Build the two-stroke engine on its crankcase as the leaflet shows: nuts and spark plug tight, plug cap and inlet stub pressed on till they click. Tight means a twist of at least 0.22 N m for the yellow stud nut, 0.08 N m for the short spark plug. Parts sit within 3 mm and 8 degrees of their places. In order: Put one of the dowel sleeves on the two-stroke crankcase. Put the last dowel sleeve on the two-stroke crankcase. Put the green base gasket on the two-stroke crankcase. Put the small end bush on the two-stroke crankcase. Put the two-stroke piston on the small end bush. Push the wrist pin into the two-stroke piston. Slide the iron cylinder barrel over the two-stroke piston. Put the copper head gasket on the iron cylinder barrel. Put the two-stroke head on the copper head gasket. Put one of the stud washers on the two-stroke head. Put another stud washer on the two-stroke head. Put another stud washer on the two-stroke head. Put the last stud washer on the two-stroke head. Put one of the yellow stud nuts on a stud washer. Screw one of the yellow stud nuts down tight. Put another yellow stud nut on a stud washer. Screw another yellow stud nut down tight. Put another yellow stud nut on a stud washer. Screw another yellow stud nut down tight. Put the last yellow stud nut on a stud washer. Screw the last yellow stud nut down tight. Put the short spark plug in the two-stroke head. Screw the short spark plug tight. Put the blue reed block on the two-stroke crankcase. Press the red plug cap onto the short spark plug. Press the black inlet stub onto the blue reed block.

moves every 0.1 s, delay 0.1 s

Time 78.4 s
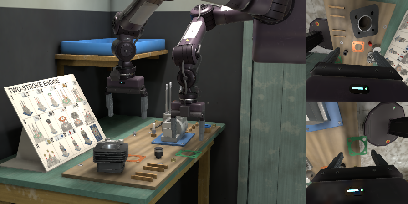C509 R530597643500600500593500463088e550491704 L479571611504599510407500536106e510468546

hold
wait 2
R500500500
hold
hold
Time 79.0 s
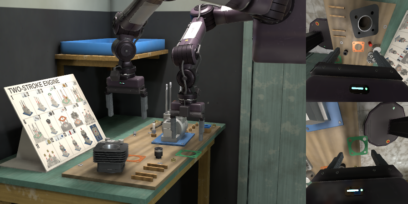C509 R530597643500600500593500463088e549491704 L479571611504599510407500536106e510468546

hold
B496501500
B484503500
B469506500
B457509500
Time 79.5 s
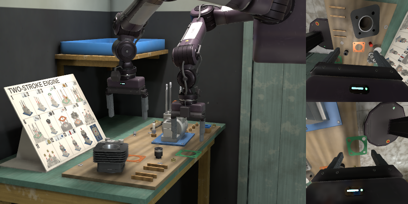C509 R531598642501600499593499463088e552491702 L480571610505599510407501536106e512468544

L506496497500500501500 B454509501
R503498499 L503498499 B459508501
B471506500
B487503500
